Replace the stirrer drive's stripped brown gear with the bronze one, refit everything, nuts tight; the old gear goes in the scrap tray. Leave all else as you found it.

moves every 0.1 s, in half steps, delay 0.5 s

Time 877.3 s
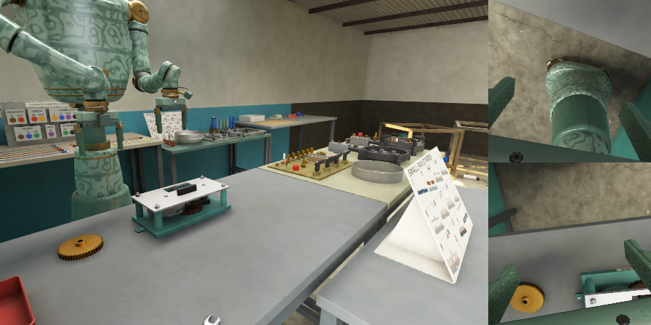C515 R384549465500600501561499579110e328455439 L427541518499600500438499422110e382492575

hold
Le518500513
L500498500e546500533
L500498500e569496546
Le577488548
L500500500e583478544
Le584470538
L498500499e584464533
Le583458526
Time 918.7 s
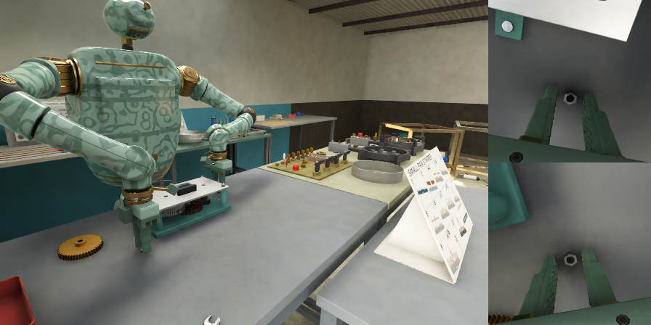C515 R436594401500600500571500430027e375503387 L474595500500600500430500571026e502529566

R473456562500614500500 L512458446500610500500
R473468560500612500500 L512466446501610498500e501502447
R473476560500612500500 L512472446501608498500
R473480560501614498500 L510478447500610500500
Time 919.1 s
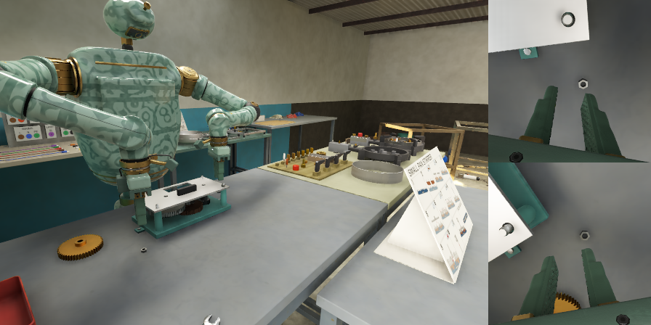C515 R432575410500600500520500402027e369495385 L476578491500600499485500599026e507522559

R473488560501612498500 L511482448500610500500
R473494562502612501500 L512486446498610499500
R473502560502612501500 L511494448498608499500e482524454
R474510559500610500500 L511502448498606499500e477532456
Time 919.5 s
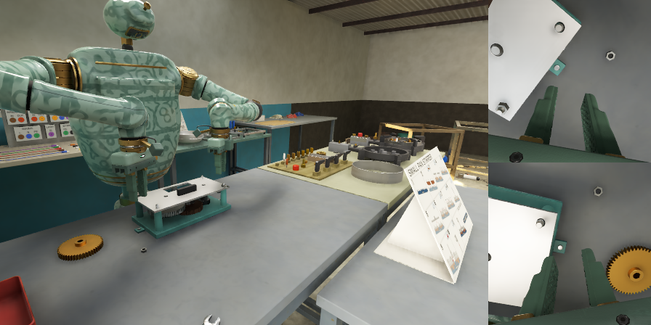C515 R428569421500600499451499413027e367497385 L478571481500600500552500585026e508522547

R478516547500590500500 L509510458501588498500e477530465
R485522533500562500500 L507516472501562498500
R492518516500532500500 L502516487498532499500
R497510507
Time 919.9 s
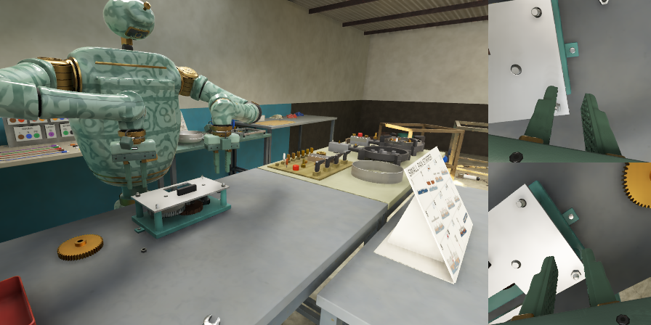C515 R422567434500600500403500476027e368505386 L481569470500600500597500523026e505524538

L500502500
hold
hold
hold
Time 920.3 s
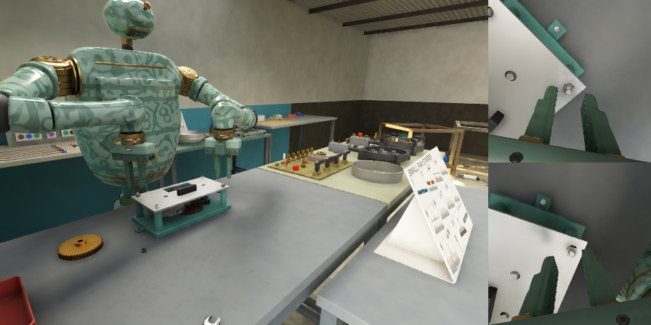C515 R419571441500600500403500524027e369513388 L482572463500600500597500476026e501529532

R500516500 L497516501500502500500
R500532500500502500500 L496530500
R499532502 L497532501
R500522500 L500520500
L500510500
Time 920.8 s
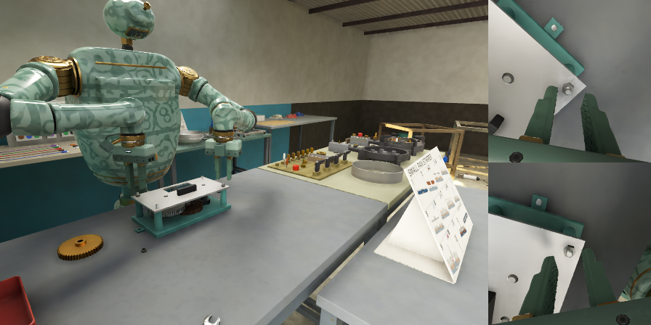C515 R419571441500600500403500524027e369513388 L482572463500600500597500476026e501530532

R499502502
hold
hold
R500500500500500500473 L499498502500500500474
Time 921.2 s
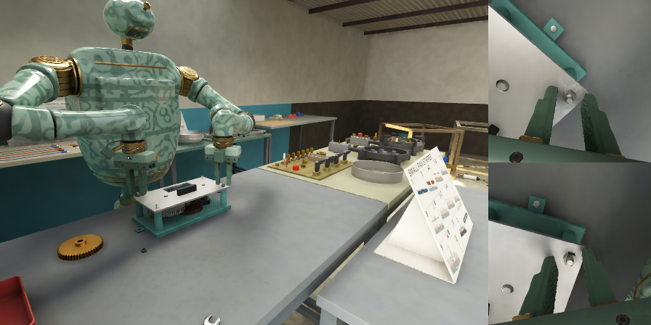C515 R419578441500600500403500525027e369516389 L482578463500600500597500475026e499534533

hold
hold
hold
hold
hold
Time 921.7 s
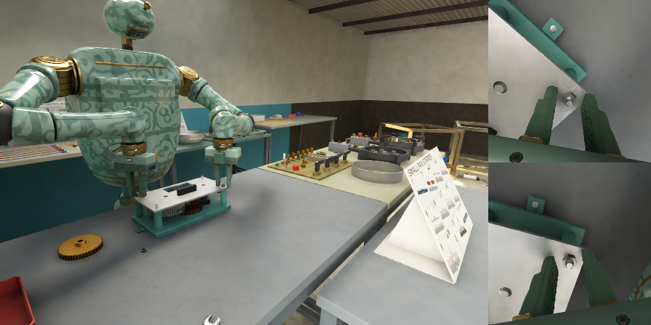C515 R419578441500600500403500525024e369516389 L481578463500600500597500475026e499534533

R500498500500454500500e507478494 L500498500500454500500
R500498500500408500500 L500498500500410500500
R500498500500388500500 L500498500500390500500
R502498501500386500500 L500498500500388500500e510486498
R502498501502386501500 L500498500500386500500
R502498501502386501500 L500498500500386500500
